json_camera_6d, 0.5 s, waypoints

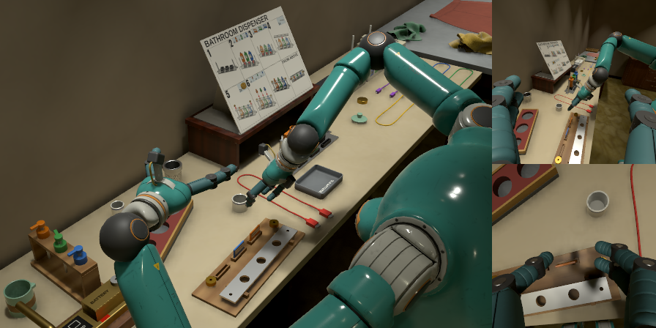R 35 87 1432, -41 61 68, 69 -28 67, 52, tips 0 -35 145, 12 34 147, -12 34 146. L -98 1 1005, 34 -45 83, 94 14 -31, 126, tips 0 75 145, 12 -74 147, -12 -74 147. Base. Camera 969, 0 -84 -54
{"right": {"position": [0.035, 0.087, 1.432], "rotation": [-0.598, -0.742, 0.304, 0.689, -0.281, 0.668], "gripper": 0.052, "thumb": [0.000, -0.035, 0.145], "index": [0.012, 0.034, 0.147], "middle": [-0.012, 0.034, 0.146]}, "left": {"position": [-0.098, 0.001, 1.005], "rotation": [-0.021, -0.882, -0.471, 0.941, 0.142, -0.307], "gripper": 0.126, "thumb": [0.000, 0.075, 0.145], "index": [0.012, -0.074, 0.147], "middle": [-0.012, -0.074, 0.147]}, "base": [0.000, 0.000, 0.000]}

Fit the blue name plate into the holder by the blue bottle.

{"right": {"position": [-0.009, 0.172, 1.370], "rotation": [-0.606, -0.757, 0.247, 0.671, -0.320, 0.669], "gripper": 0.052, "thumb": [0.000, -0.035, 0.145], "index": [0.012, 0.034, 0.147], "middle": [-0.012, 0.034, 0.146]}, "left": {"position": [-0.098, 0.002, 1.005], "rotation": [-0.021, -0.882, -0.471, 0.941, 0.142, -0.307], "gripper": 0.126, "thumb": [0.000, 0.075, 0.145], "index": [0.012, -0.074, 0.147], "middle": [-0.012, -0.074, 0.147]}, "base": [0.000, 0.000, 0.000]}
